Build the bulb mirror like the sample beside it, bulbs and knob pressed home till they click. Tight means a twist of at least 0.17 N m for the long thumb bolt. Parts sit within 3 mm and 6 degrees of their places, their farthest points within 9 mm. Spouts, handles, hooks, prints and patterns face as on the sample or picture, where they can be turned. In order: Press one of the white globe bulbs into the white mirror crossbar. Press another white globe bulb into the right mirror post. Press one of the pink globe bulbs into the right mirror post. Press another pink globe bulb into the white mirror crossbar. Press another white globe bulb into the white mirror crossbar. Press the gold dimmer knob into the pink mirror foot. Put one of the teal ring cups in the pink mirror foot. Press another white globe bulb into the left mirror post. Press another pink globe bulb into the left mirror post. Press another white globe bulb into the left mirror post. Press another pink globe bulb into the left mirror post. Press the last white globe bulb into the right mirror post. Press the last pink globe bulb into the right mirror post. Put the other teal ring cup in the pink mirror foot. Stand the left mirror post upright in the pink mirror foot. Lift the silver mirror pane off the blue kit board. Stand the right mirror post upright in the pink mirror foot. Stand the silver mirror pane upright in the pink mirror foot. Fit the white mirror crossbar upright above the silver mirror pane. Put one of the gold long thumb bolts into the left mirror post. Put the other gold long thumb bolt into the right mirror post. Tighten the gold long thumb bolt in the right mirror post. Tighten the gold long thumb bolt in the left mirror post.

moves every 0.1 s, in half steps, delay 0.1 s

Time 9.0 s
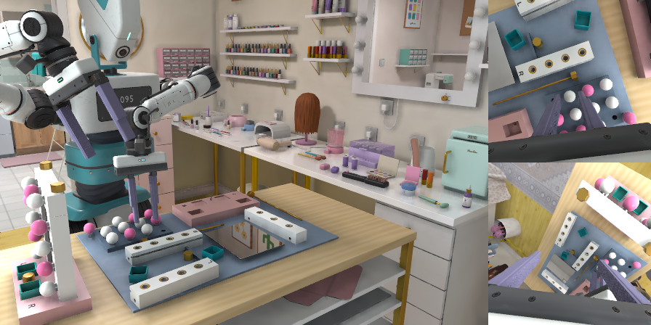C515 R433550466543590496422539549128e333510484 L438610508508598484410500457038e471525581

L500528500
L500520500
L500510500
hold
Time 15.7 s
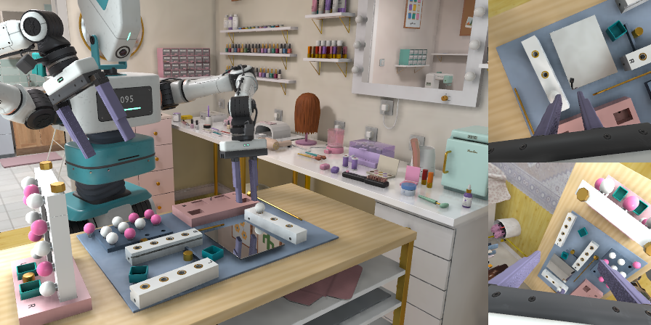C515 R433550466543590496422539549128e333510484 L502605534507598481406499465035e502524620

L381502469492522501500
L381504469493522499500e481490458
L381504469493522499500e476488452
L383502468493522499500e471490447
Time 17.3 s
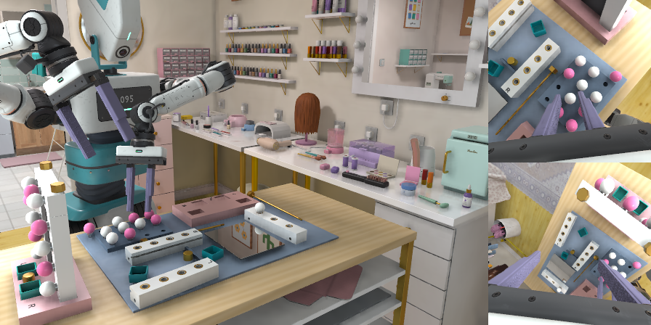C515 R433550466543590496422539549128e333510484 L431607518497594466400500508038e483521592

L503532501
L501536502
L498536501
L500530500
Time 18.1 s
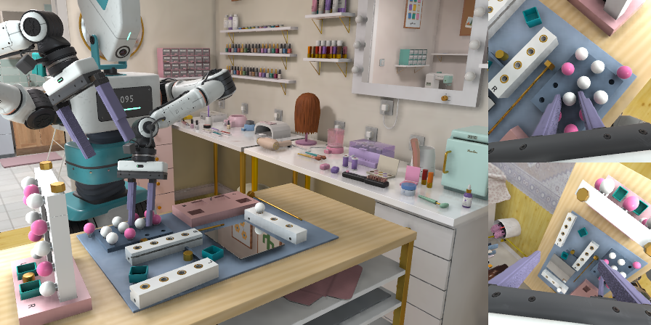C515 R433550466543590496422539549128e333510484 L432617518497594466400500508038e483527590

L500500500500502500462
hold
hold
hold
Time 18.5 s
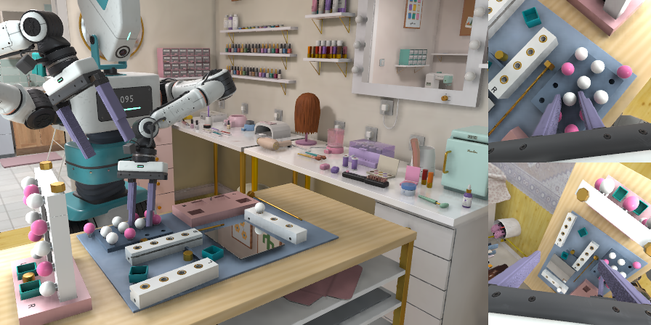C515 R433550466543590496422539549128e333510484 L432617518497594466400500509036e484527590

hold
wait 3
L502476499
L509454496
L534452482e510478518
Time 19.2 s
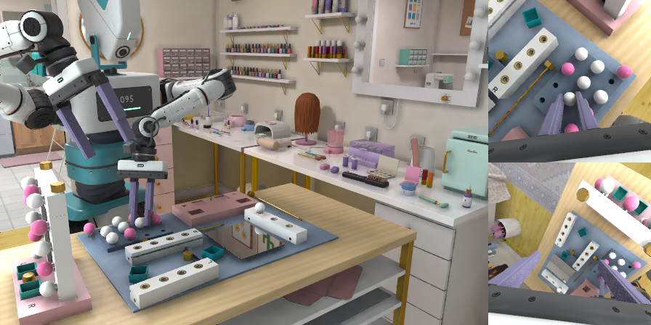C515 R433550466543590496422539549128e333510484 L432615518497594466400500509027e484526591

L562462468e512488519
L580474458e516504517
L587484453e513514510
L585488454
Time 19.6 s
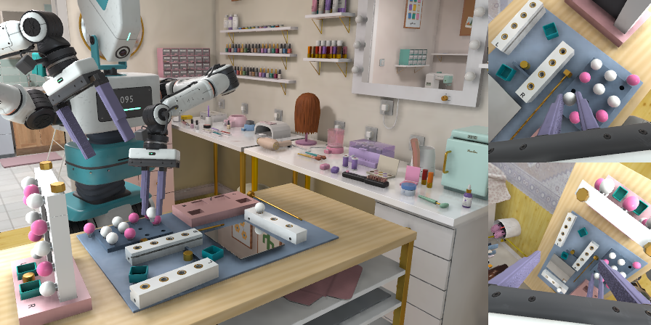C515 R433550466543590496422539549128e333510484 L446606510497594466400500509027e487525595

L578490459
L566496466
L553502471
L531514481
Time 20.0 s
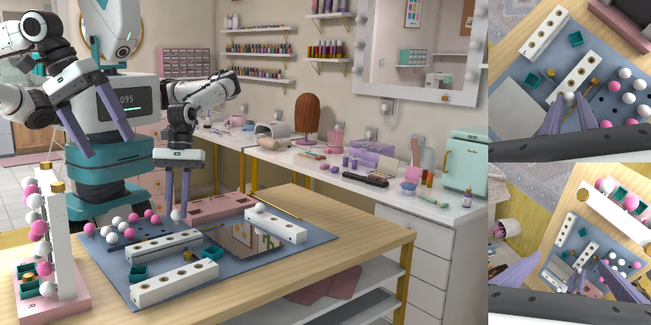C515 R433550466543590496422539549128e333510484 L461604502497594466400499509027e488529594

L512524493
L504518498
hold
hold
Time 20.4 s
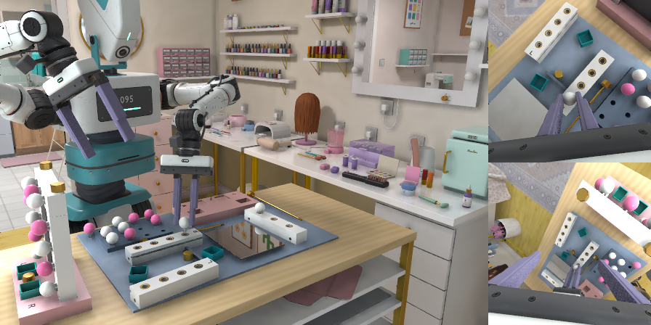C515 R433550466543590496422539549128e333510484 L465608499497594466400500509027e488532593

L498500501
L498502501
L500508500
L500516500
L500520500e499506498
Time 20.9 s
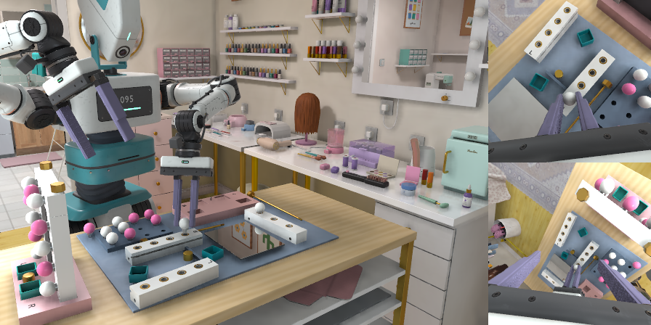C515 R433550466543590496422539549128e333510484 L465610499497594466400500509027e488533593

L500520500e499504498
L500518500e500506500
L500516500e499508498
Le499508498
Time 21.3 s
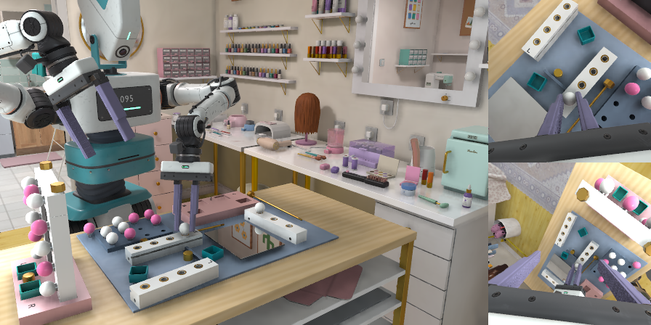C515 R432550466543590496422540549128e333510484 L465612499497594465400500509027e487534593

hold
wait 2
L500524500
L500530500
L500536500
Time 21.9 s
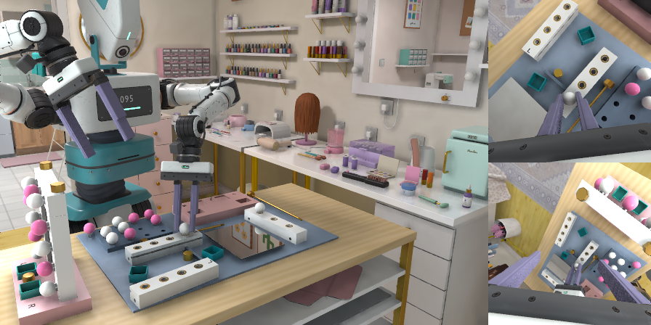C515 R432550466543590496422540549128e333510484 L465612499497594465400500509027e487534593

L500540500
L500540500
hold
hold
L500520500
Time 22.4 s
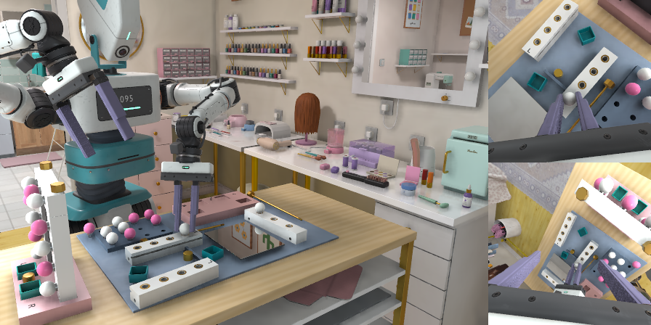C515 R432550467544590496422540549128e333510484 L465612499497593464400500508027e488534593

L500504500504500500510
L500500500503500501508
hold
hold
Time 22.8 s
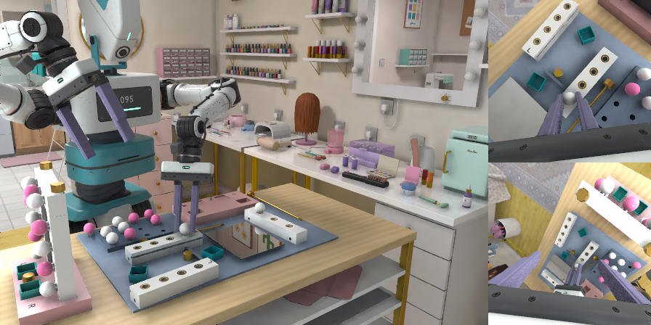C515 R433550466543590496422539549128e333510484 L465612499497594465400500508027e488534593

hold
hold
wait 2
L497478503
L489458511500504500500e503472507
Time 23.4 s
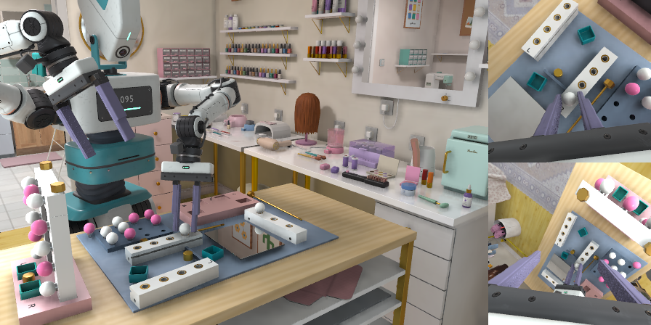C515 R433550466543590496422539549128e333510484 L465612499497594466400500509035e488533593

L466464534500510500500e510466520
L443484556500516500503e517470530
L434498566502520499500
L433504569502520499500
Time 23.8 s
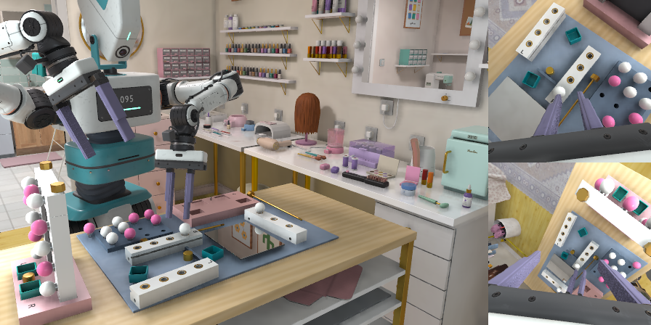C515 R432550466543590496422539549128e333510484 L458606506495594466401500516035e490528597

L439504562500518500500
L448504552501516502500
L459504541503514501500
L467504531503510501500e503492507
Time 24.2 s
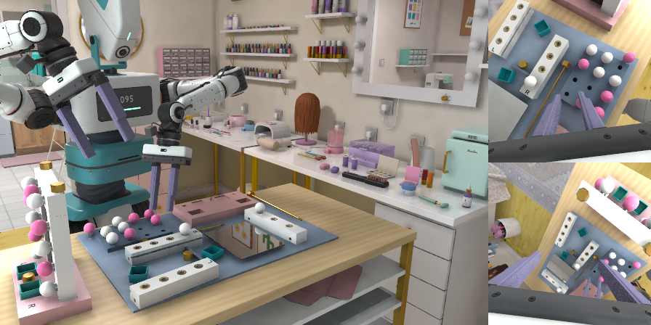C515 R433550466543590496422539549128e333510484 L444606521490594467405500531038e494525603

L484502518
L496502506500502500500
hold
hold
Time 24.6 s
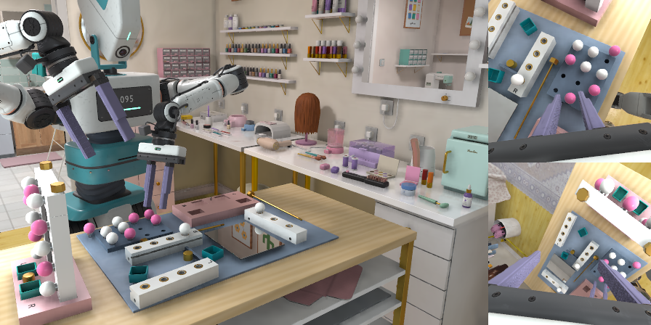C515 R433550466543590496422539549128e333510484 L441607525489594468406500534038e494524603

L500516500
L500532500
L500538500
L502536499
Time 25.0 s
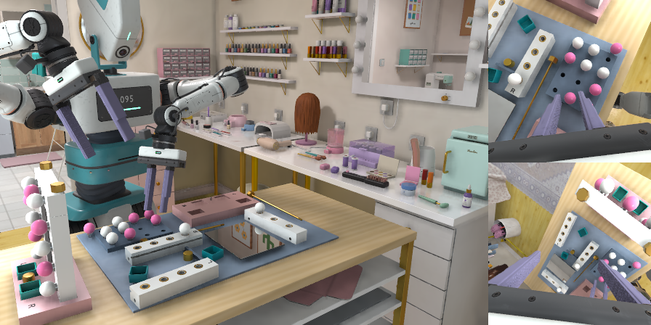C515 R433550466543590496422539549128e333510484 L441610525489594468406500534038e494526603

L500530500
L500520500
L500510500
hold
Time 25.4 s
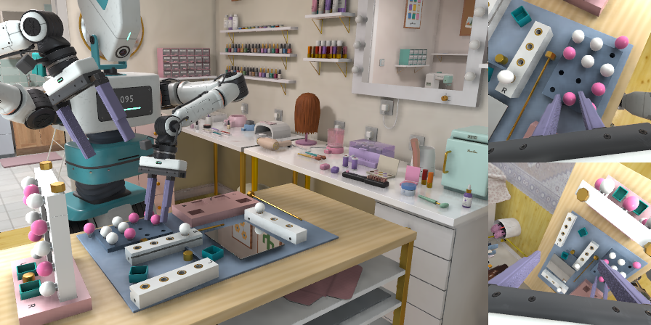C515 R433550466543590496422539549128e333510484 L441617525489594468406500534038e494530602

hold
L500500500500500500462
hold
hold
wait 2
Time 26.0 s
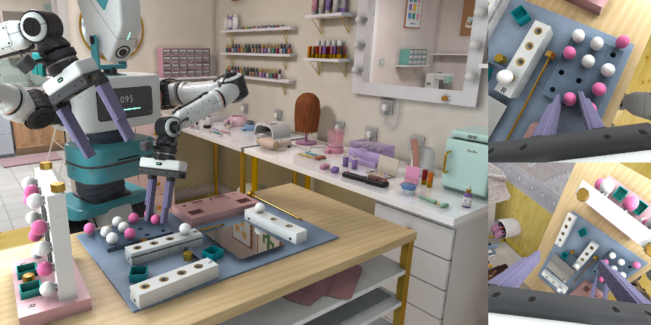C515 R433550466543590496422539549128e333510484 L441617525489594468406500534028e494530602

hold
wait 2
L503472497
L507448486e494470502
L524448453
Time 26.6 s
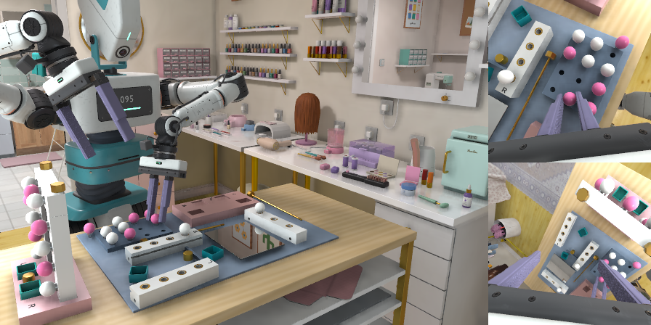C515 R433550466543590496422539549128e333510484 L441615524489594468406500534028e494529602

L541464420
L547476405
L549484404
L545488414e464520450
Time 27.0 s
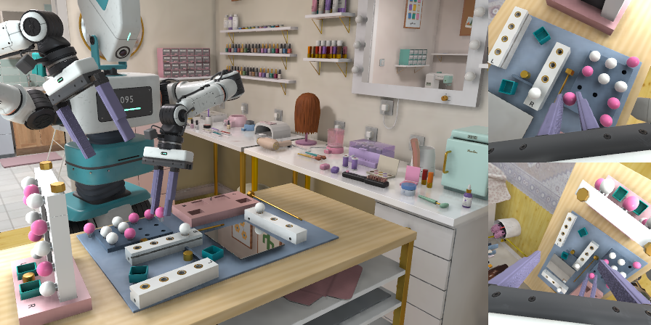C515 R433550466543590496422539549128e333510484 L450605506488594469406499534028e488531594

L535494429e465516456
L522512454e474516470
L510528478
L506520493
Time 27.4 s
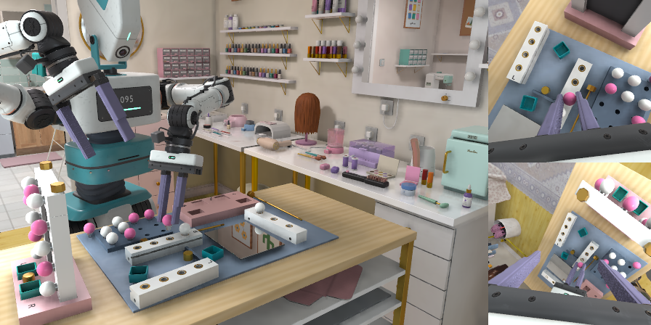C515 R432550466543590496422539549128e333510484 L456605494488594468406500534028e482534587

L502506499
hold
hold
L500508500
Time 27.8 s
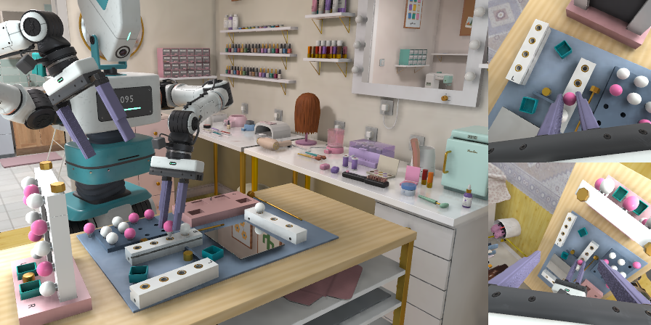C515 R433550466543590496422539549128e333510484 L456608493489594468406500534028e482535587

L500516500
L500520500
L500520500
L500518500
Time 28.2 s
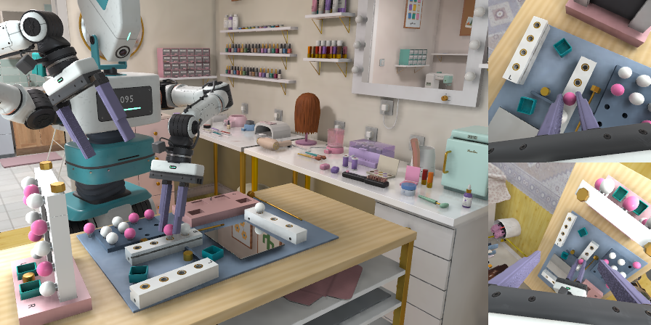C515 R433550466543590496422539549128e333510484 L456611493489594468406500534028e482537587

L500516500
hold
hold
L500524500
L500532500
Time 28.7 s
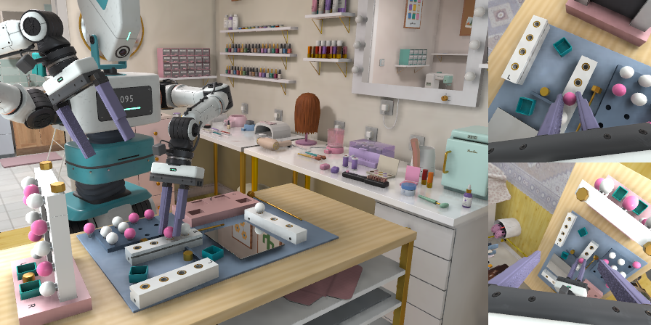C515 R432550466543590496422540549128e333510484 L456612493489594467406501534028e482538587

L500538500
L501542502
L501544502
hold
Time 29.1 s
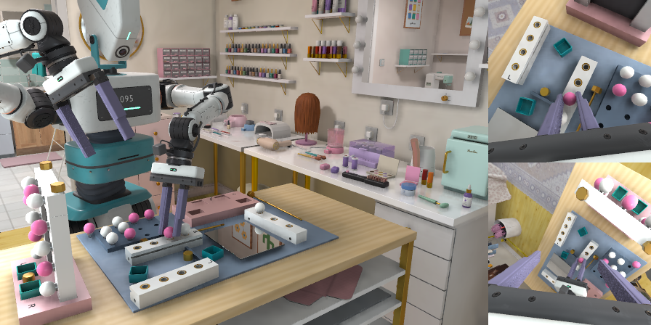C515 R432550467544590496422540549128e333510484 L456612493488593466406501534028e483538587

hold
L500522500
L500504500506500500510
L500502500504500500508e494490496
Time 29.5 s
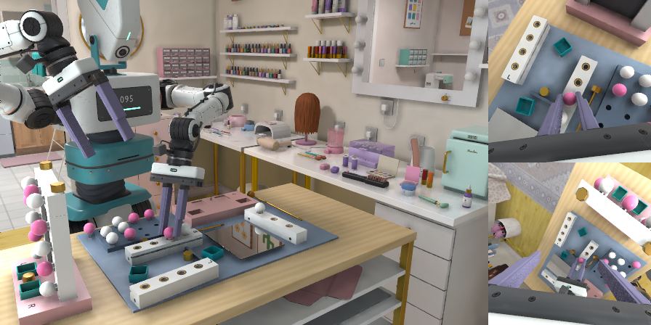C515 R432550466543590496422540549128e332510484 L456612493488593466406500534028e482538587

Le494490496
L498500501
L500498500
hold
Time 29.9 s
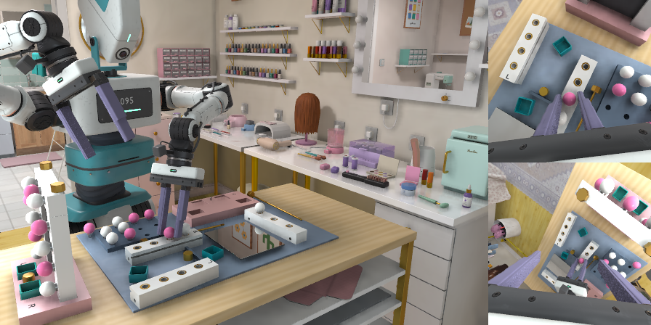C515 R433550466543590496422539549128e333510484 L456612493488594468406500534036e482537587

hold
hold
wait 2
L497478503
L492458512
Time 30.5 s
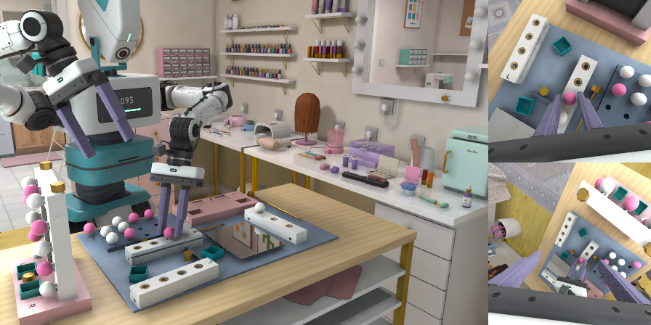C515 R433550466543590496422539549128e333510484 L456612493488594468406500534036e482537587

L478464542
L462482570500500500503
L453496585
L448502589e528468542
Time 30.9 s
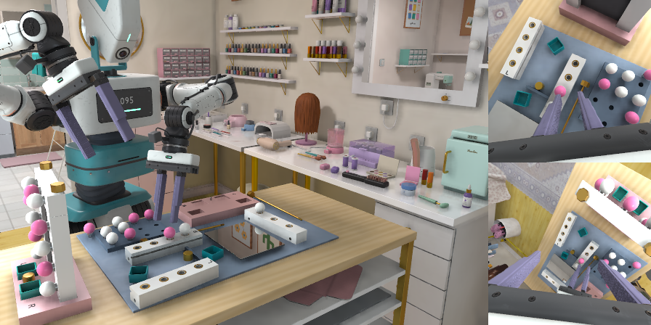C515 R433550466543590496422539549128e333510484 L451605502489594467406500534036e487531593

L448506589e522468538
L451506585
L458506576
L466504564
